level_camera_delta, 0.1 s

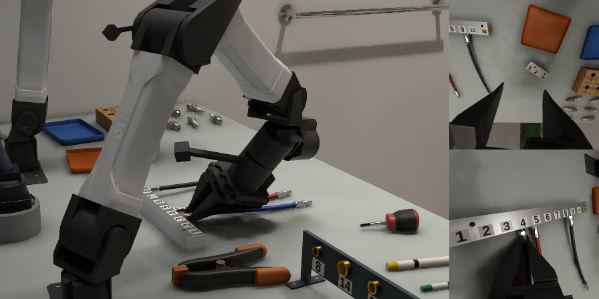R -44 459 1117, -52 81 27, -40 -51 76, 10. L -130 323 1419, -1 100 1, -34 -2 94, 75. Camera 1278, 1 30 95, 100 -2 0

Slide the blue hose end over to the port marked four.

R499498501464500477490 L500500500
